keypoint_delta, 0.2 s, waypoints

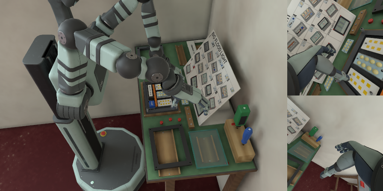R 93 646 477, 0 100 0, 100 0 -10, 81, tips 13 -10 103, 18 89 104, 3 90 105, -11 90 102. L 80 1012 922, -3 100 1, -97 -3 26, 80, tips 13 7 104, 20 -86 105, 5 -86 105, -8 -34 55. Base. Camera 1869, -6 77 64, 100 8 0

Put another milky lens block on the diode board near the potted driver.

R500500501500499500500499500 L510500530512500525491499473t500500500i500500500m500500500r500500499 B500500500
